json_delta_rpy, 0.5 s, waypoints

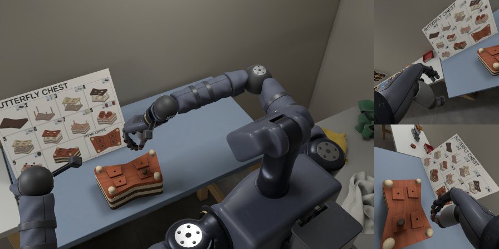R 537 106 142, 1 1 -100, 81 59 2, 10, tips 14 33 124, 24 58 126, 6 58 125, -10 43 56, -22 42 51. L 420 450 252, 0 0 -100, -100 -10 0, 50, tips 15 -14 124, 23 -79 126, 6 -80 125, -10 -41 66, -21 -39 59. Base. Camera -297 500 1147, 57 -42 -71, -58 -81 1

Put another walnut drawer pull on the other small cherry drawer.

{"right": {"position": {"x": -55.0, "y": 91.9, "z": -3.3}, "rotation": {"roll": 0.3, "pitch": 0.0, "yaw": 8.2}, "grip": 0.00, "thumb": {"thumb_x": 1.2, "thumb_y": 13.8, "thumb_z": -3.9}, "index": {"index_x": -1.5, "index_y": -7.4, "index_z": -2.4}, "middle": {"middle_x": -0.2, "middle_y": -5.0, "middle_z": -2.1}, "ring": {"ring_x": -0.1, "ring_y": 0.2, "ring_z": -0.3}, "little": {"little_x": 0.7, "little_y": -0.8, "little_z": 0.8}}, "left": {"position": {"x": 0.1, "y": -0.1, "z": 0.0}, "rotation": {"roll": 0.0, "pitch": -0.1, "yaw": -0.1}, "thumb": {"thumb_x": -0.1, "thumb_y": -0.3, "thumb_z": 0.0}, "index": {"index_x": 0.0, "index_y": -0.2, "index_z": 0.0}, "middle": {"middle_x": 0.0, "middle_y": -0.1, "middle_z": 0.0}, "ring": {"ring_x": 0.0, "ring_y": 0.0, "ring_z": -0.1}, "little": {"little_x": 0.3, "little_y": -0.2, "little_z": 0.0}}}
